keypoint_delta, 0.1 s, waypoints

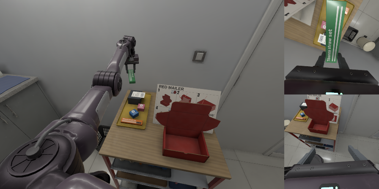R 431 329 -24, -3 73 68, 100 -4 9, 110. L -82 382 760, -2 98 18, -99 1 -13, 39. Base. Head 40 38. Camera 1570, 0 62 79, 100 0 0

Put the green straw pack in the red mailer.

R500500499500500501500500501 L500499492505501498497501497 B501501500 E499500
